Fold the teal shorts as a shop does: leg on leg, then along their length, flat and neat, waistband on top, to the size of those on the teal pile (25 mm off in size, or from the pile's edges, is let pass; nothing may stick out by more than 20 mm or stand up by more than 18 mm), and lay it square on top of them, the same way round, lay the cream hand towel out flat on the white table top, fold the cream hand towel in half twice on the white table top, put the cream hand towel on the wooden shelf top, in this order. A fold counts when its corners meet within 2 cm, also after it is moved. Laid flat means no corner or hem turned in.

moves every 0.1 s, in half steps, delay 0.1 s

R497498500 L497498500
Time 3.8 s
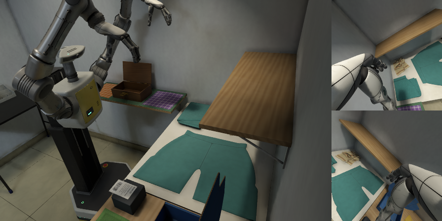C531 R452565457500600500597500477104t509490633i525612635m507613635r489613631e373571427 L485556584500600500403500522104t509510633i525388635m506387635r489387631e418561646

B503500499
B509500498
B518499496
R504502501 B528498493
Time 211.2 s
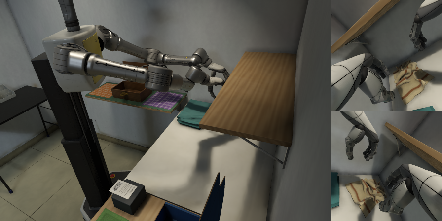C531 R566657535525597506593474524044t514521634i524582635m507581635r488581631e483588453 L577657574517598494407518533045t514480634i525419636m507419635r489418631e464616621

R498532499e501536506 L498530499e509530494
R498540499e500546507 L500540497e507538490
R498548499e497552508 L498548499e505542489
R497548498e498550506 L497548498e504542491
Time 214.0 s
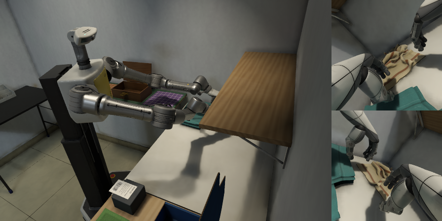C531 R566704535525597506593474524044t514521634i524582635m507581635r488581631e483634453 L577704574517598494407518533045t514480634i525419636m507419635r489418631e464663622

B519505500
B529508499
L504506501 B535509499
B537509499
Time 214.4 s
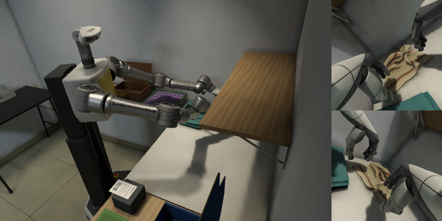C531 R575704536525597506593474524044t514521634i524582635m507581635r488581631e490635455 L586704576517598494407518533045t514480634i525419636m507419635r489418631e472663623

B532508500
B523506500
hold
hold
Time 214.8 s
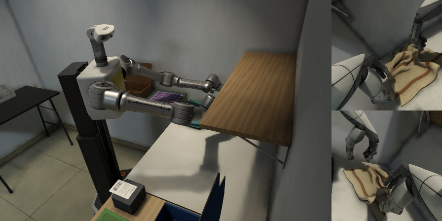C531 R588704539525597506594474524044t514521634i524582635m507581635r488581631e504634458 L599705579516598494407518533045t514480634i525419636m507419635r489418631e485663627

hold
R497498498
hold
hold
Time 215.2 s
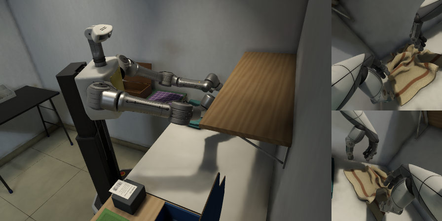C531 R586704539526596506593474524044t514521634i524582635m507581635r488581631e504634458 L597704579517598494407518533045t514480634i525419636m507419635r489418631e485663627

hold
hold
hold
hold
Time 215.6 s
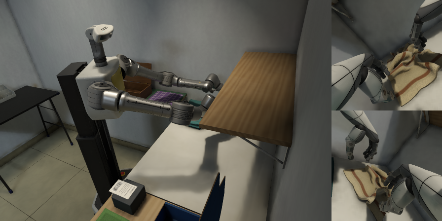C531 R587704539525597506593474524044t514521634i524582635m507581635r488581631e504634458 L598704579517598494407518533045t514480634i525419636m507419635r489418631e485663627

R502502494500500503500 L500500497502504501500
R507504490498500506500 L504504495502506504500
R511508485497502510500 L505508494503510507500
R513512482498502513500 L505512494504514508500
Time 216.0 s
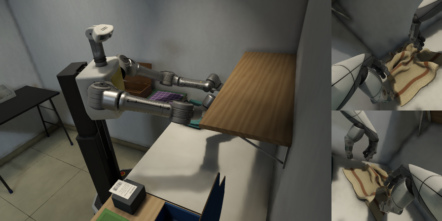C531 R588705538522597505594477524044t514521634i524582635m507581635r488581631e504634458 L599705578515599494408516536045t514480634i525419636m507419635r489418631e486662626

R515516479497502515500 L506514492504516508500
R518516478496502516500 L507516490506516509500
R516518482497502515500 L506518492506516509500
R513520482496502512500 L503522492504514508500
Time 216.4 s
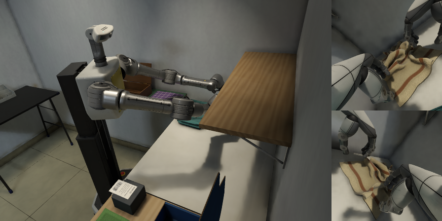C531 R592709534511599503597489523044t514521634i524582635m507581635r488581631e505631462 L600709577507600497412508547045t514480634i525419636m507419635r489418631e491657622

R509522484497502510500 L502522494503510507500
R507522487499502509500 L502520494502508504500
R504522491 L500522497503506502500
R501524496499500502500 L497524498502504501500
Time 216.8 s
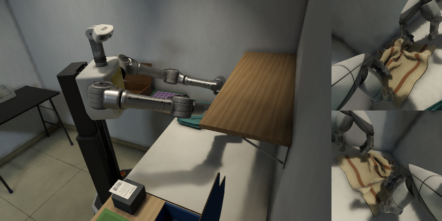C531 R594714531503600501598497522044t514521634i524582635m507581635r488581631e505632467 L601714576503600498416503554045t514480634i525419636m507419635r489418631e495655617

R498526496 L497524498
R497528498 L496526499
R496526499 L496524499
R497522498e495518524 L494522498
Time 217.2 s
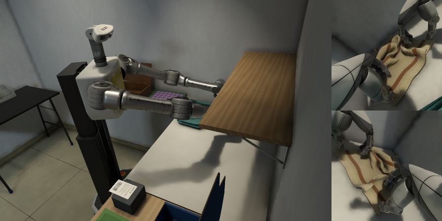C531 R594721531502600501597498522044t514521634i524582635m507581635r488581631e504636471 L601721576502600498417503555045t514480634i525419636m507419635r489418631e495656614

R495516496 L494516498
R496510499 L496510499
L496504499
hold
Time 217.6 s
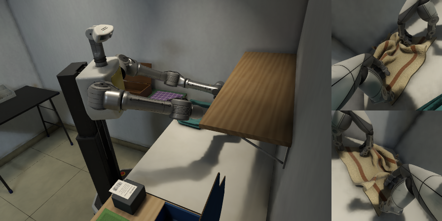C531 R594724531503600501597497522044t514521634i524582635m507581635r488581631e504639473 L601724576503600498417503555045t514480634i525419636m507419635r489418631e495657612

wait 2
Rt500502500i500499500m500498500r500498500 Lt500497500i500503500m500502500r500501500
Rt501505500i500495500m500495500r500495500 Lt501494500i500506500m500505500r500505500
hold
Rt501505500i500495500m500495500r500495500 Li500506500m500505500r500505500
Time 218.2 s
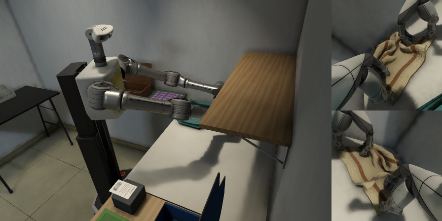C531 R594724531503600501597497522042t514522634i524580635m507579635r488579631e503639473 L601724576502600499417503555042t514479634i525421636m506421635r489420631e495657611

Rt501504500i500495500m500495500r500495500 Lt501495500i500506500m500505500r500505500
Rt501504500i500495500m500495500r500495500 Lt501495500i500506500m500505500
Rt501504500i500495500m500495500r500495500 Lt501495500i500507500m500505500r500504500
Rt501504500i500495500m500495500r500495500 Lt501495500i500507500m500505500r500504500
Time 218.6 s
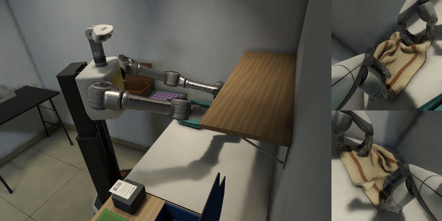C531 R594724531503600501597497522031t515526634i524574635m507573635r488573631e503639473 L601724576503600499417503555031t514474634i525428636m506427635r489426631e495657611

Rt501504500i500495500m500495500r500495500 Lt501494500i500507500m500505500r500504500
Rt501504500i500495500m500495500r500495500 Li500507499m500505500r500504500
Rt501505500i500495500m500495500r500495500 Lt501494500i500507499m500505500r500504500
Rt501505500i500495500m500495500r500495500 Lt501494500i500507500m500505500r500504500
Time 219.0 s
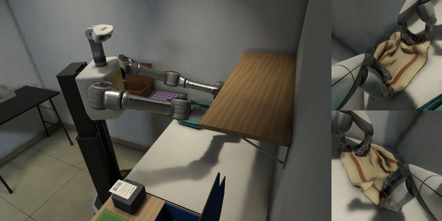C531 R594724531503600501597497522021t515530634i524568635m506567635r488567631e503639473 L601724576503600499417503555019t515469635i525436636m506433635r489431631e495657611

Rt501505500i500495500m500495500r500495500 Lt501494500m500505500r500504500
Rt501505500i500495500m500495500r500495500 Lt501493500i499506500m500505500r500504500
Rt501505500i500494500m500495500r500495500 Lt501493500i499507499m500505500r500505500
Rt501505500i500494500m500495500r500495500 Lt501493499i500507498m500505500r500505500
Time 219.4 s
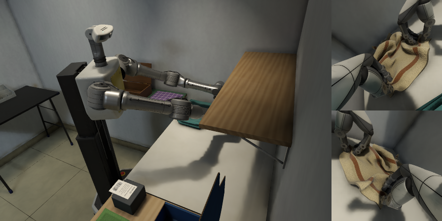C531 R594724531503600501597497522010t516535634i525562636m507561635r488561631e503639473 L601724576503600499417503555007t516464635i525442636m507439635r489436631e495657611

Rt501505500i500494500m500495500r500495500 Lt501493499m500505500r500505500
Rt501506500i500493499m500494500r500495500 Lt501496499m500506500r500505500
Rt501504499i500493498m500493499r500495500 Li499500500m500507499r500505500
Rt502513496i499492497m500495497 Lt502487497i498504499m500504498r500506500
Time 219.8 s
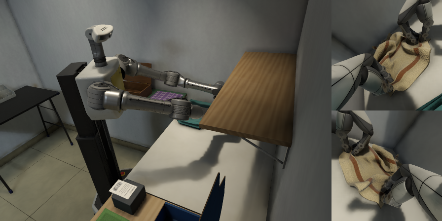C531 R594724531503600501597497522004t516537635i525557637m507557637r488555632e503639473 L601724576503600499417503555002t516463636i526446635m507443637r489442631e495657611

Rt504529489i496484494m499491495 Lt503472489i496512495m499507495r500505500
Rt506543480i494477489m498487492 Lt506458480i494521490m499511493
Rt506545477i493475488m498485492 Lt506455476i493523488m499513492
Rt506545477 Lt506457477m499513493
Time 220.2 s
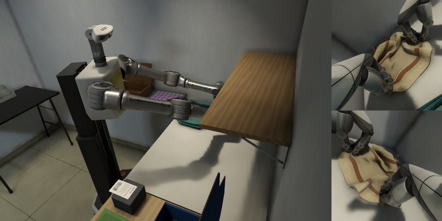C531 R594724531503600501597497522002t516537635i525554636m505556636r488552632e503639473 L601724576503600499417503555000t517461635i525446636m507444636r489448631e495657611

R498502496t506544477 Lt506457477i493523488
Rt506544477i494476488 L497502498t506457477
Rt506544477 Lt506457477
R498502499t506544478 Lt506457477
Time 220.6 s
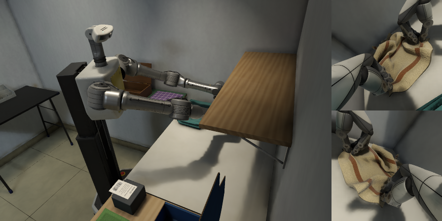C531 R594724531503600501598497522001t516538635i525554636m510556636r488551632e503639473 L601724576503600499417503555000t517460635i526446636m510444636r489449631e496657611

Rt506544478 Lt506457477
Rt506544478 L497502498t506457477
Rt506544477 Lt506457477
R498502499t506544477 L498502496t506457477
Rt506544477 Lt506457477
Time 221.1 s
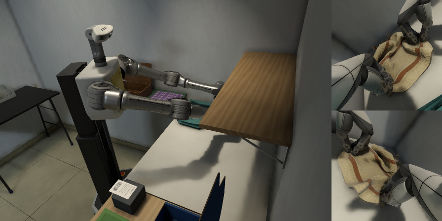C531 R595724531503600501598497522001t516538635i525554636m509556636r488551632e503639474 L601724576503600499417503555000t517460635i526446636m509444636r489449631e496657611

Rt506544477 Lt506457477
Rt506544477 Lt506457477
R498502499t506544477 Lt506457477
Rt506544477 L498502496t506457477
Rt506544477 Lt506457477
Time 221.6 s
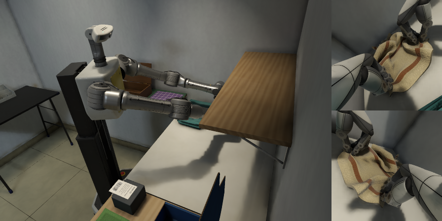C531 R595724531503600501598497522001t516538635i525554636m509556636r488551632e503639474 L601724576503600499417503555000t517460635i526446636m509444636r489449631e496657611

Rt506544477 Lt506457477
Rt506544477 Lt506457477
R498502499t506544477 Lt506457477
Rt506544477 Lt506457477
R497502498t506544477 Lt506457477
R495500496t506544477 Lt506457477
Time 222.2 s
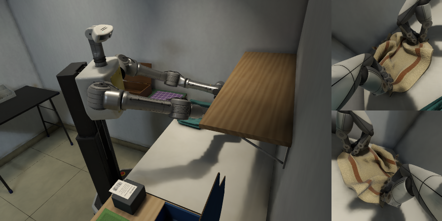C531 R595724531503600501598497522001t516538635i525554636m509556636r488551632e503639475 L602724576503600499417503555000t517460635i526446636m509444636r489449631e496657610

R494494495t506544477 L495496496t506457477
R492488494501502498500t506544477 L495488496498498499500t506457477
R489476492501502496500t506544477 L494478498498496496500t506457477
R485466489501502496500t506544477 L491466499498494496500t506457477
